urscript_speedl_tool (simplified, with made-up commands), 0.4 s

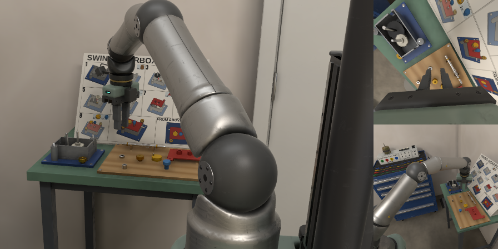R -176 409 1234, -1 100 0, 54 0 84, 23. Base. Camera 502, 1 31 95, 100 -4 0

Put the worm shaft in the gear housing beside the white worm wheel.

speedl(in_tool([-0.138, 0.141, 0.065, -0.01, 0.00, -0.72]), a=5)
rq_move(201)
set_base([0.000, 0.000, 0.000])
